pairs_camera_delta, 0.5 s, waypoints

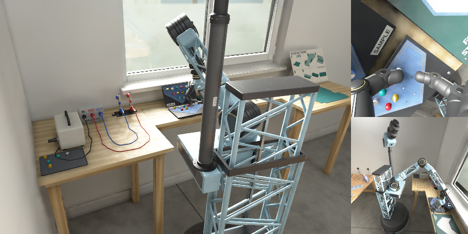R 142 -94 1811, 3 90 43, 87 19 -46, 20, tips 0 -23 159, 30 124 158, 0 20 160, -30 119 162. Base. Camera 773, 3 -89 -46

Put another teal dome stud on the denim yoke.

position x=-8 y=-7 z=-19 rotation rx=+1.6 ry=-0.6 rz=+0.3 grip=+4 thumb thumb_x=+0 thumb_y=-2 thumb_z=+0 index index_x=+0 index_y=+0 index_z=-1 middle middle_x=+0 middle_y=+3 middle_z=+0 ring ring_x=+0 ring_y=+6 ring_z=-6 | base forward=+0 left=+0 turn_left=+0.0
